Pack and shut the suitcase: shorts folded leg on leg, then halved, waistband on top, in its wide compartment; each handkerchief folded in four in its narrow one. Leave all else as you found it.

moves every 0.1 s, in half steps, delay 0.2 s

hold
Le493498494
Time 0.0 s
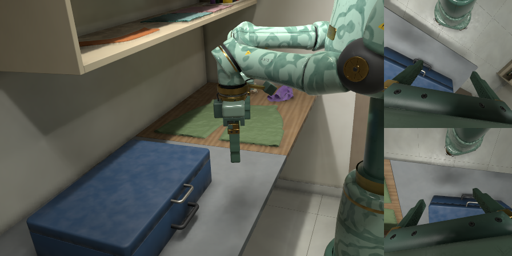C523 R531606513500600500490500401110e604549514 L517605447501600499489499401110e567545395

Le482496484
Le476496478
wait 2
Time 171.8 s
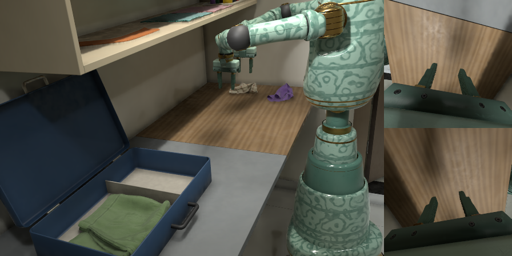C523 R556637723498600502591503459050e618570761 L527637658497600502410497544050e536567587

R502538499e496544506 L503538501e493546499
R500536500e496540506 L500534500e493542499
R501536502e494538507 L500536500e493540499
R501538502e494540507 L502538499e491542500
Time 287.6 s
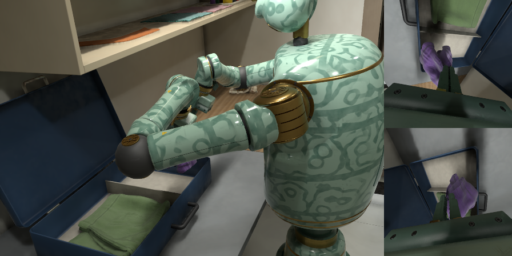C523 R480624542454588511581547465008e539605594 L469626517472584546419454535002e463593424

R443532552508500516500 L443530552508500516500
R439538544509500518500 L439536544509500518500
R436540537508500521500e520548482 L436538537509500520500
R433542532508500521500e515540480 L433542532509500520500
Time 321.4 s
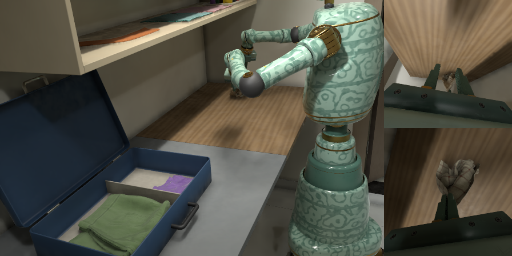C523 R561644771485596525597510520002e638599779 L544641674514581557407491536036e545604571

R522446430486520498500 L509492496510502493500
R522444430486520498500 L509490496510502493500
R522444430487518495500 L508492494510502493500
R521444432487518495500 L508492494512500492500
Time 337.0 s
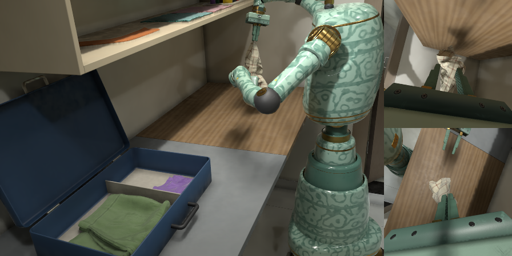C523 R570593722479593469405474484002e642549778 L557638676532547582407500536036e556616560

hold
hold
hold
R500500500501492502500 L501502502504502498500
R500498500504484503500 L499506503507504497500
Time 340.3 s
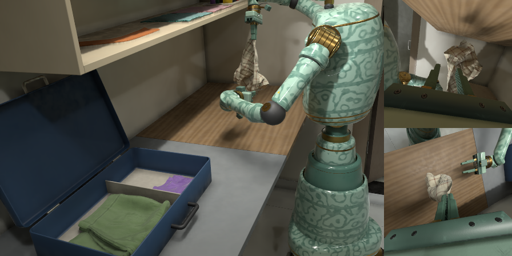C523 R569592722492594467449467420002e635554778 L557647680554514583416500555036e564633572

hold
L501502515500510500500
L501504530501518497500
L498504538503522496500
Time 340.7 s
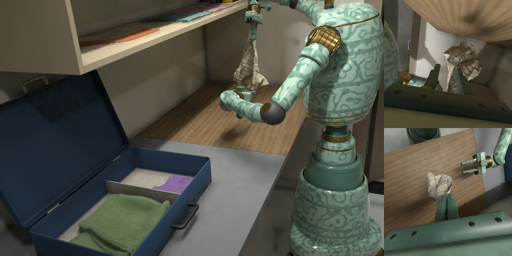C523 R569592722492594467449467420002e635554778 L557647681556514581418500557036e563633575

L498502538502522499500
L500502538502520499500e488498577
L499502536501520497500e496500580
L499504536501520497500e496496584
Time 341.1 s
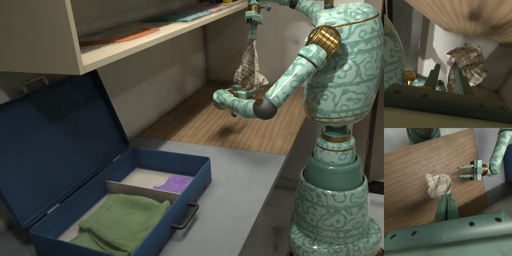C523 R569592722492594467449467420002e635554778 L557648689569511571428500569036e559633590

L500504533502520499500e497492581
L501500521502512499500
L502500508
hold
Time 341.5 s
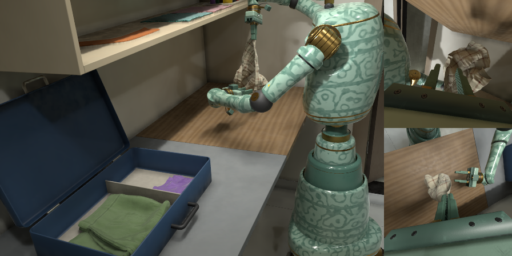C523 R569592723492594467449467420002e635554778 L557649696578509562438500578036e558631606

hold
hold
hold
hold
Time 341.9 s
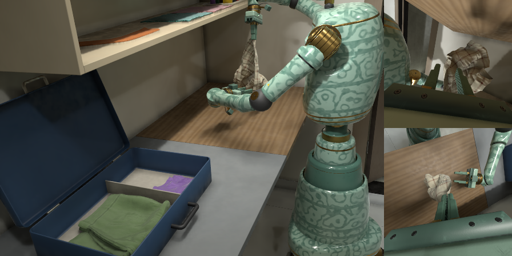C523 R569592723492594467449467420002e635554778 L557649696578509562438500578036e558631606

hold
hold
hold
hold
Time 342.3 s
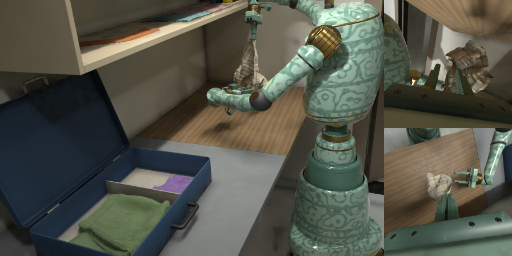C523 R569592722492594467449467420002e635554778 L557649696578509562438500578036e558631606

hold
L510502506500500500494
L518504514
L522504518e518516514
L522504518e520516515
L522506518e517512512
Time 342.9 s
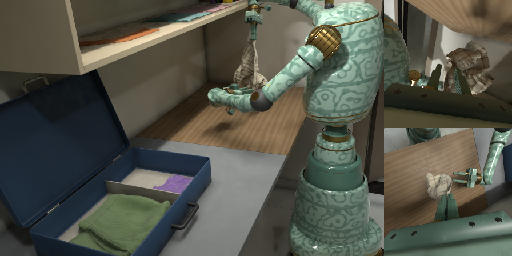C523 R569592722492594467449467420002e635554778 L560650698578509562438500578030e560633608

L521504517
L513502509
hold
hold
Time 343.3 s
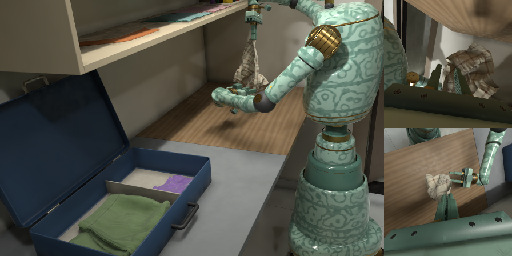C523 R569592722492594467449467420002e635554778 L564651701578509562438500578030e563635610

L500500500500500500484
hold
hold
hold
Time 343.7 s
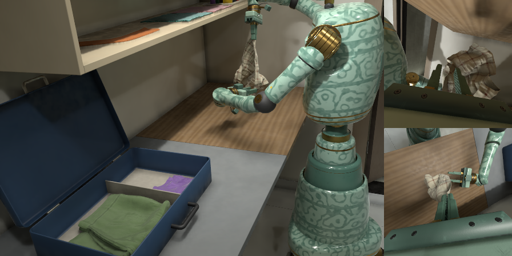C523 R569592722492594467449467420002e635554778 L564651702578509562438501578014e563635610

L502498499500500500486
hold
hold
hold
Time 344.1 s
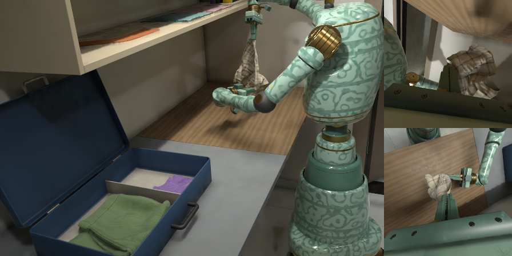C523 R569592722492594467449467420002e635554778 L564651702578509562438500578000e563635610

hold
hold
hold
hold
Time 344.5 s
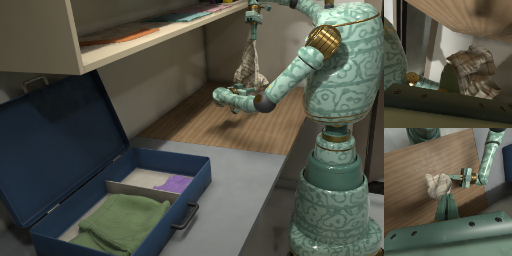C523 R569592722492594467449467420002e635554778 L564651702578509562438501578000e563635610

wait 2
L496500497500500500536
L496500495
hold
L499498498
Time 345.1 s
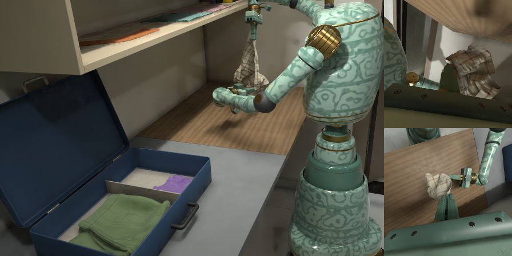C523 R569592723492594467449467420002e635554778 L563651701578509562438501578021e563635610

hold
hold
hold
hold
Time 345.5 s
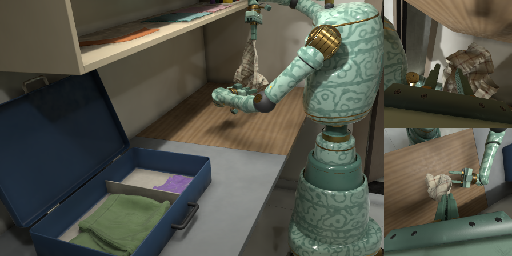C523 R569592723492594467449467420002e635554778 L563651701578509562438501578036e563635610

L507500506501500502492
L512500512
L515500513500500500500
L512498512
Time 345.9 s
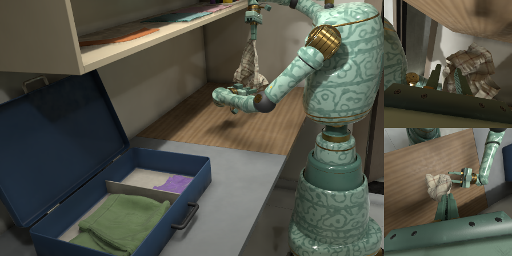C523 R569592722492594467449467420002e635554778 L564651703578509562438500578028e563635610

L508498507
hold
hold
L500500500500500500486
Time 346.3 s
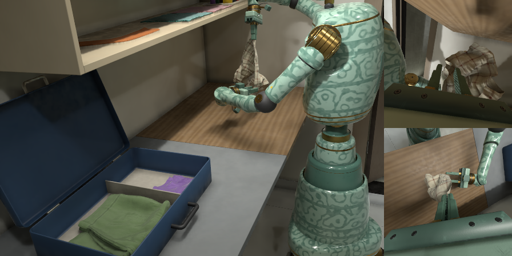C523 R569592722492594467449467420002e635554778 L566651704578509562438500578028e564635611

hold
hold
hold
L502498499500500500486
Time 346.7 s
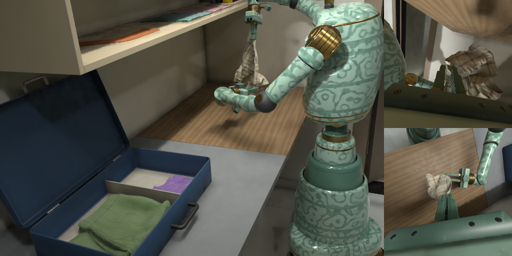C523 R569592723492594467449467420002e635554778 L566651704578509562438500578014e564635611

hold
hold
hold
hold
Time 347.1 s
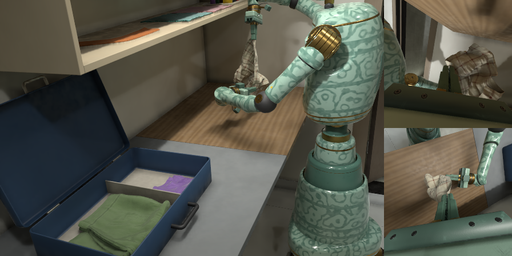C523 R569592722492594467449467420002e635554778 L566651704578509562438500578002e564635611

hold
hold
hold
hold
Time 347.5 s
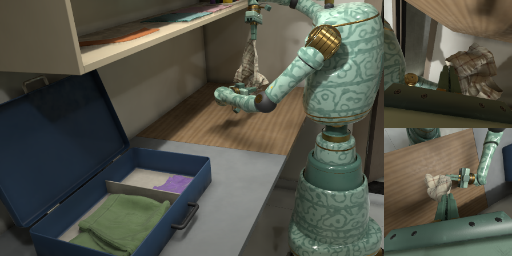C523 R569592722492594467449467420002e635554778 L566651704578509562438500578002e564635611

hold
R503500496496504497500 L498496486495498504500
R503502496495510494500 L494492474490496507500
R504504494492514493500 L491490467489496510500
R505504491489516492500 L490488465487496510500
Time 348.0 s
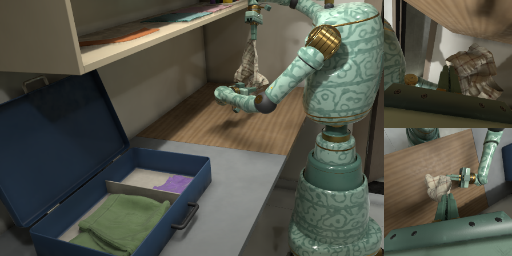C523 R569592722493593465446467423002e635554778 L565650701577513563437501577002e563636607

R506506493489516492500 L491486462484494512500
R506506493489518492500 L489484459482494513500
R505508491487520491500 L490482456482494513500
R504510489486522489500 L489480454482492513500
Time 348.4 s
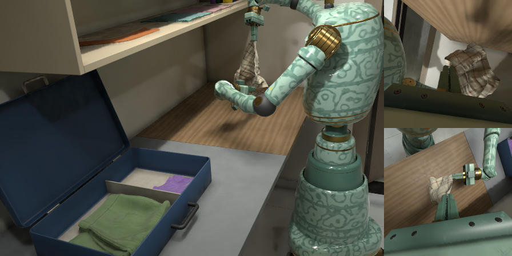C523 R570594721493591459435465433002e636555779 L563648693572528564433504574002e560634596

R505512487485522487500 L488478452480492514500
R505510487485522487500 L486478451478492515500
R505512487486524489500 L486476451477492517500
R504514485483526488500 L488474451477492517500
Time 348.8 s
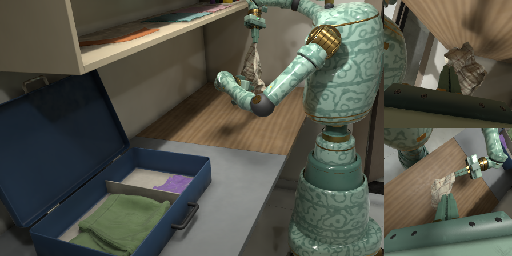C523 R571596718493586449420465451002e638558780 L559643682563547562427507568002e556628584

R505514482483524488500 L488474451477492517500
R505514482483524488500 L487472449477492517500
R504516480483526488500 L487472449475492516500
R504518480482526486500 L488472452475492516500
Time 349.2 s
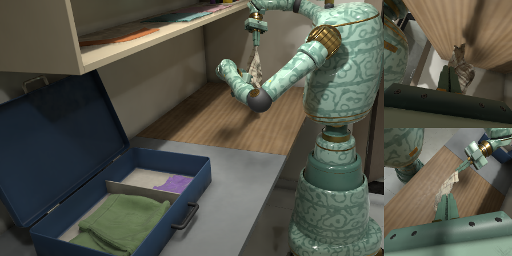C523 R571600714490579440410467471002e640561781 L556637671551565556422508562002e551618574

R502518481484526485500 L489470454475492518500
R501518479485526487500 L489470454475492518500
R502518477483526488500 L488470455477492517500
R502518477483524488500 L488470457476492516500
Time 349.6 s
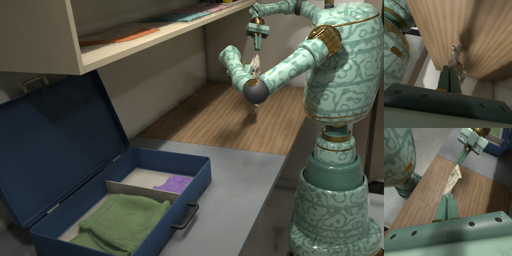C523 R572604709485573433404475493002e642564783 L553630661538580546417507555002e547607568

R502518477483524488500 L490470460476492516500
R500518478486524489500 L490472460476492516500
R500518478486522489500 L492472464478492515500
R500518478486522489500e503502501 L493472466481492516500
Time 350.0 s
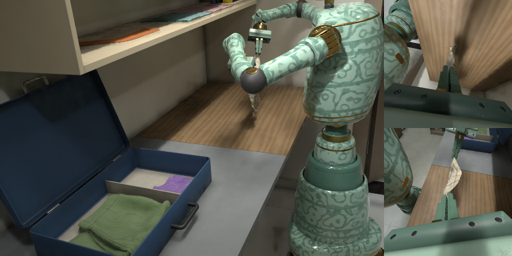C523 R572608705480567429402482511002e644567784 L551625654526590536413506549002e545596565

R500516478487520491500 L494474468480494514500
R500514478489520490500 L494474469480494514500
R500516478489518490500 L494476474484494512500
R500514480489516492500 L494478478485494511500
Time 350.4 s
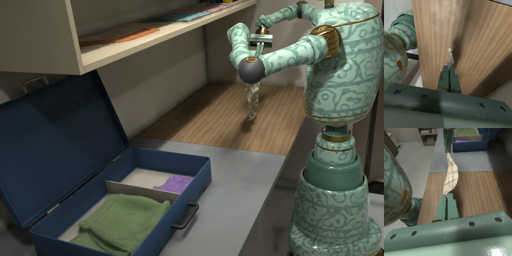C523 R572611700474562426404492527002e644568784 L549619647514596523410503544002e543586565

R500512482490514494500 L495482480485494510500
R499510485493512494500 L496484482488496508500
R500506491495508498500 L498488490494498505500
hold
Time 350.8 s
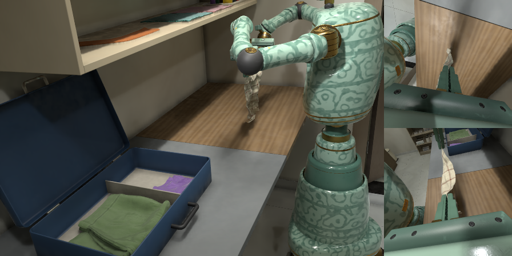C523 R571614696469558425407499538002e643569784 L548615643506599514408500540002e542579565

R502498499500500500500 L502500499
hold
hold
hold
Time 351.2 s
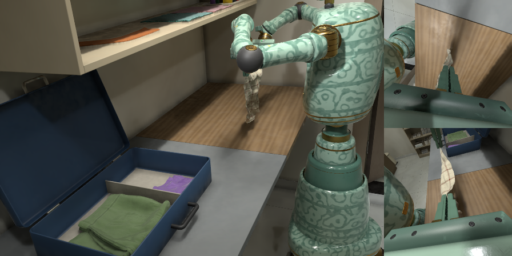C523 R571614696468557424408500539002e643569784 L548615642505599513408500540002e542579565

hold
hold
hold
hold
hold
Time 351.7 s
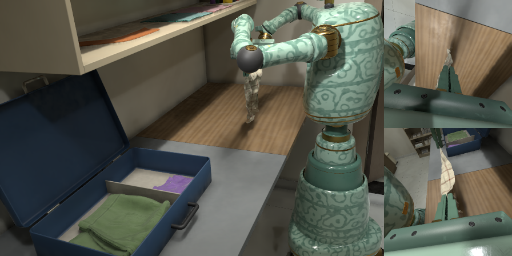C523 R571614696468557424408500539002e643569784 L548615642506599513408500540002e542579565

hold
hold
R498500501 L500498500
R494500505502502504500 L495500503502500504500
R487502510505502506500 L486502504502500508500
